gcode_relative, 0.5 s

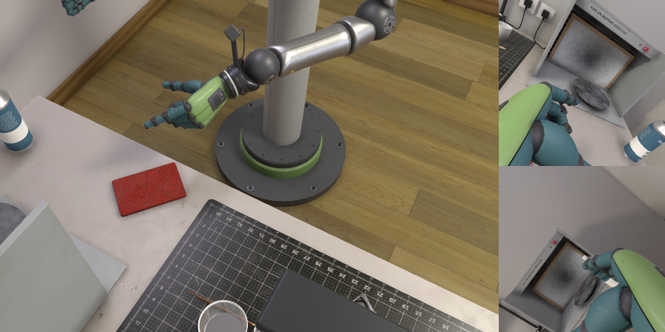R 494 -256 966, 69 72 7, 72 -69 6, 96, tips 15 -12 123, 21 106 124, 4 106 125, -13 107 122, -28 104 102. L 635 25 912, 36 -88 -31, -93 -35 -7, 72, tips 15 12 123, 15 -106 124, 6 -43 74, -10 -40 66, -22 -39 60. Camera 1100 524 1650, -48 -30 -82, -53 85 0

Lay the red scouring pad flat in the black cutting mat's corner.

T2 G91 G1 X37.4 Y-17.6 Z-67.3 A17.7 B14.2 C11.6 S71.5
